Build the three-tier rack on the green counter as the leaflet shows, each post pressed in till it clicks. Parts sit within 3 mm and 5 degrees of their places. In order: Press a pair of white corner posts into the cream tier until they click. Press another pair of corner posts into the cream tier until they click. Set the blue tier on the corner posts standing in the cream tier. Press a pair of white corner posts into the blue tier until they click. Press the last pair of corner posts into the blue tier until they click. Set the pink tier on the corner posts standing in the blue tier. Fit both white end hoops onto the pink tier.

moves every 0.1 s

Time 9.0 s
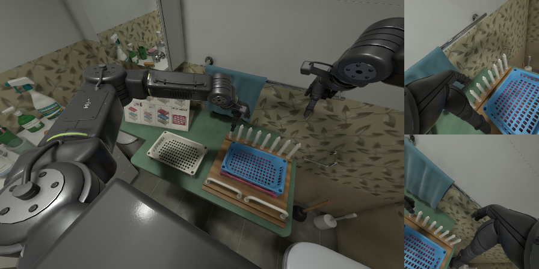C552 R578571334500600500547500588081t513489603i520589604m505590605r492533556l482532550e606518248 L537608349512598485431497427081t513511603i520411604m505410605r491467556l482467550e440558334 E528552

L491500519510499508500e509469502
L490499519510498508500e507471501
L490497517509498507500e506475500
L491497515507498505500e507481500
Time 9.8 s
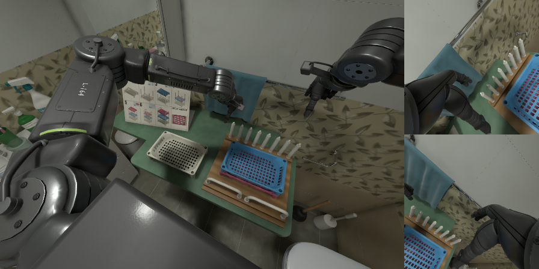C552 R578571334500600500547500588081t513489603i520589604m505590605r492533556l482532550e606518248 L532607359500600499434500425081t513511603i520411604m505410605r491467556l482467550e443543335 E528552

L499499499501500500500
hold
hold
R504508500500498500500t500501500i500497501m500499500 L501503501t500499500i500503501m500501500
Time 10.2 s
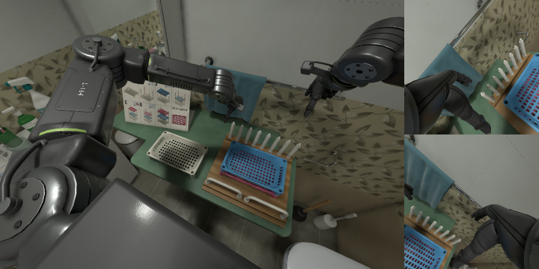C552 R578571334500600500547500588081t513489603i520589604m505590605r492533556l482532550e606518248 L532607359500600500434500425081t513511603i520411604m505410605r491467556l482467550e443543335 E528552

R510518502500496500500t500506501i500491501m500493500 L503507504t500494501i500509501m500507500
R518531504500493500500t500512501i500486501m500488500 L505513509t500489501i500514501m500512500
R524541506500491500500t500515501i500488500m500488500 L507517512t500485501i500512500m500512500
R527548507500490500500t500513500i500490500m500488500e512528501 L508520514t500487500i500510500m500512500
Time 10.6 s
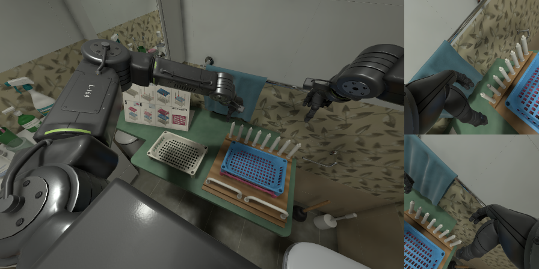C552 R584582336500600499540501592059t513503605i520574606m505577605r492533556l482532550e609524248 L534612363500600500434500425060t513497605i520426605m505423605r491467556l482467550e445545335 E528552

R529551508501489500500t500512500i500489500m500488500e511530502 L508522515t500488500i500511500m500512500
R529552508501489500500t500513500i500489500m500488500e510531502 L507522515t500487500i500511500m500512500
R529553508501489500500t500502500i500497500m500494500e508532503 L507522515t500496500i500503500m500506500
R529553508501489500500t501513498i500495499m500495499r500500499l500501499 L507522515t501487498i500505499m500505499r500500499l500500499
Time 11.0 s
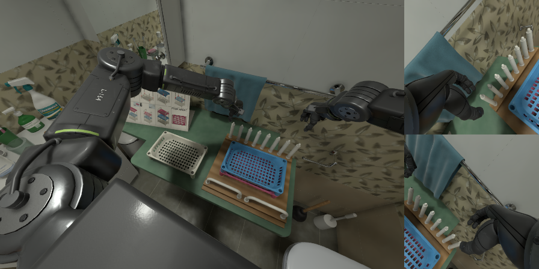C552 R594601340500600499527501596038t513514605i520564606m505565605r492533556l482532550e613534248 L536620369500600500434500425037t513486605i520436606m505435605r491467556l482467550e450550336 E528552

R530553508501488500500t500501500i500497500m500498500l500501500 L507522516t499500500i500503500m500502500l500499500
R530553508501488500500t500503500m500496500 L507522516t500499500i500502500m500502500l500500501
R530553508501489500500t501513497i499492498m500492498l501500500 L508522516t501484496i499510498m500510498r500499499l500500499
R528551508501489500500t500501500i500499500m500498500 L507521515t500499500i500501500m500502500r500500501l500501500
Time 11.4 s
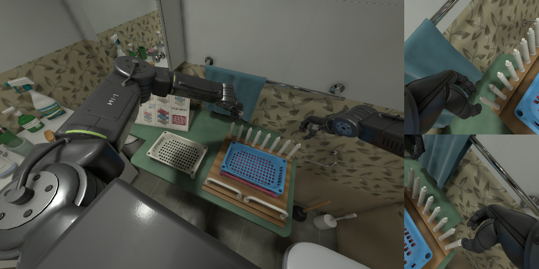C552 R605620343499600499513501599020t514525603i519557604m505558604r492533555l482533550e614547250 L539628375500600500434500425019t513475603i519444604m505442604r492466555l482467550e455555336 E528552

R526548508501490500500 L507519513t500492498i500504499m500504499r500499500l500500499
R522539506501492499500r500500501 L505515511t499508502i501496501m500497501r500500501l500500501
R516529504501494499500 L503511508
R509516502 L501506504
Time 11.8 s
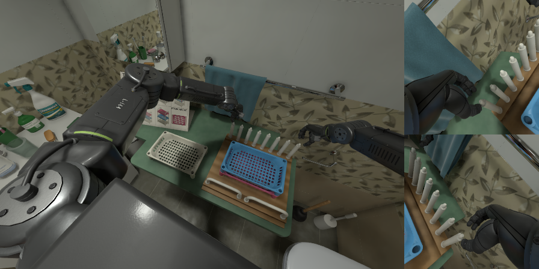C552 R612634345500600500503501600028t513519604i520560605m505560605r492533556l482533550e612559253 L541634379500600500434500425027t512480604i520441605m505440605r492466556l482467550e460559336 E528552

L500502501i500499500
hold
hold
hold
hold
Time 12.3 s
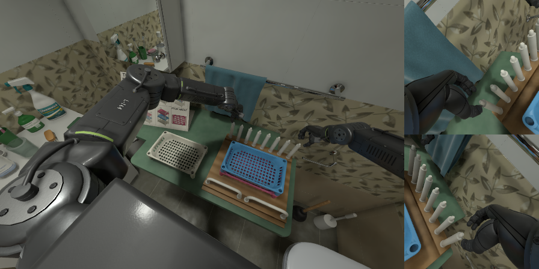C552 R613635346500600500502500600028t513519604i520560605m505560605r492533556l482533550e611561253 L541634379500600500434500425029t512482605i520440605m505440605r492466556l482467550e461560336 E528552

R498498498 L499499498
R497498498
hold
L498499498
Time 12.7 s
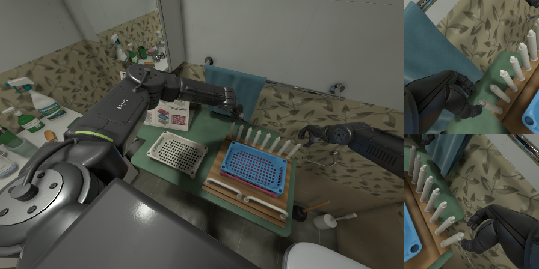C552 R613634346500600500503500600028t513519604i520560605m505560605r492533556l482533550e611561253 L541634379500600500434500425029t512482605i520440605m505440605r492466556l482467550e461560336 E528552

hold
hold
hold
R498509499e495505505 L499510499e506503499
R498520499e492512508 L499521500
